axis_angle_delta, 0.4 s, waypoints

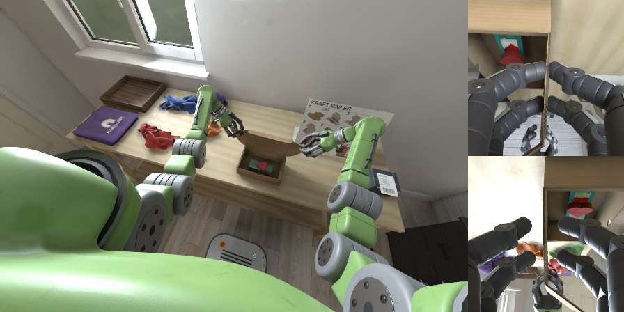R 630 -175 998, 5 62 -79, -100 3 -4, 23, tips 18 -20 146, 18 19 146, -18 18 146, -18 -19 146. L 639 158 979, 0 -61 -79, 100 0 0, 0, tips 19 7 142, 18 -5 142, -18 -6 142, -18 6 143. Base. Head 17 57. Camera 103 21 1621, 51 16 -84, 30 -95 0

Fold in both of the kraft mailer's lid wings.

right position: -0.2 1.5 -1.9; rotation: 0.19 -0.81 -0.56 1.0; gripper: 1.1; thumb: 0.0 0.7 0.1; index: 0.0 -0.6 0.1; middle: 0.0 -0.7 0.1; ring: 0.0 0.7 0.1
left position: 0.0 0.0 0.0; rotation: -0.04 -0.92 -0.39 0.1; thumb: 0.0 -2.2 -1.3; index: 0.0 3.2 -2.5; middle: 0.0 3.4 -2.5; ring: 0.0 -3.2 -2.2
base: 0.0 0.0 0.0
